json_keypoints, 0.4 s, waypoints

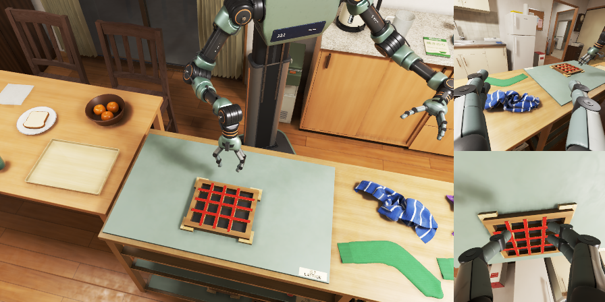R 457 -391 139, 28 -10 -96, 52 85 7, 59, tips 0 -39 146, 12 37 147, -12 38 147. L 590 347 283, 52 -85 -11, -85 -52 1, 126, tips 0 75 145, 12 -74 147, -12 -74 147. Base. Camera 1222 -636 1290, -58 18 -80, 29 96 0
{"right": {"points": [423.8, -379.6, 253.8, 436.5, -424.9, 136.4, 477.9, -357.4, 141.7], "thumb": [0.0, -38.9, 145.5], "index": [11.5, 37.4, 146.7], "middle": [-11.5, 37.7, 146.5]}, "left": {"points": [528.1, 448.6, 295.9, 527.8, 308.7, 283.3, 652.5, 384.8, 282.1], "thumb": [0.0, 75.1, 145.4], "index": [11.5, -74.1, 146.5], "middle": [-11.5, -74.1, 146.5]}, "base": [0.0, 0.0, 0.000]}

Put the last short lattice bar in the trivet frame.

{"right": {"points": [355.6, -337.0, 262.8, 373.8, -384.4, 147.0, 415.0, -316.8, 153.0], "thumb": [0.0, -38.8, 145.3], "index": [11.5, 37.7, 146.7], "middle": [-11.5, 37.8, 146.1]}, "left": {"points": [528.0, 448.6, 296.0, 527.8, 308.7, 283.2, 652.5, 384.8, 282.1]}}
